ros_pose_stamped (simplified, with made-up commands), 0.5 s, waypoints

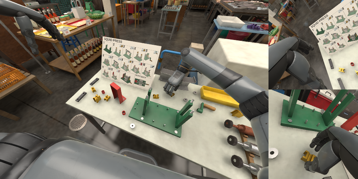R 557 -140 841, -7 -8 -99, -75 66 0, 40, tips 17 19 123, 26 75 125, 6 75 125, -15 75 121. L 395 435 1159, 0 0 -100, -100 0 0, 96, tips 17 13 122, 29 -106 123, 6 -107 125, -18 -107 121. Base. Head 14 50. Camera 125 19 1313, 62 16 -77, 25 -97 0
right_pose: {position: {x: 0.5568, y: -0.1397, z: 0.8405}, orientation: {x: 0.414, y: -0.909, z: 0.022, w: 0.047}}
right_gripper: {position: 0.0397}
right_thumb: {thumb_x: 0.0171, thumb_y: 0.0186, thumb_z: 0.1234}
right_index: {index_x: 0.0261, index_y: 0.0747, index_z: 0.1245}
right_middle: {middle_x: 0.0056, middle_y: 0.0747, middle_z: 0.1251}
right_ring: {ring_x: -0.0151, ring_y: 0.0749, ring_z: 0.1212}
left_pose: {position: {x: 0.3952, y: 0.4352, z: 1.1589}, orientation: {x: 0.707, y: -0.707, z: 0.000, w: 0.000}}
left_gripper: {position: 0.0960}
left_thumb: {thumb_x: 0.0169, thumb_y: 0.0127, thumb_z: 0.1219}
left_index: {index_x: 0.0291, index_y: -0.1060, index_z: 0.1235}
left_middle: {middle_x: 0.0056, middle_y: -0.1069, middle_z: 0.1246}
left_ring: {ring_x: -0.0180, ring_y: -0.1070, ring_z: 0.1210}
base: {forward: 0.0000, left: 0.0000, turn_left: 0.000}
head: {pan: 0.250, tilt: 0.875}

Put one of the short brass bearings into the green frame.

right_pose: {position: {x: 0.5568, y: -0.1394, z: 0.8195}, orientation: {x: 0.414, y: -0.909, z: 0.023, w: 0.046}}
right_thumb: {thumb_x: 0.0172, thumb_y: 0.0185, thumb_z: 0.1234}
right_index: {index_x: 0.0259, index_y: 0.0749, index_z: 0.1243}
right_middle: {middle_x: 0.0056, middle_y: 0.0743, middle_z: 0.1246}
right_ring: {ring_x: -0.0155, ring_y: 0.0747, ring_z: 0.1212}
left_pose: {position: {x: 0.3949, y: 0.4353, z: 1.1590}, orientation: {x: 0.707, y: -0.707, z: 0.000, w: 0.000}}
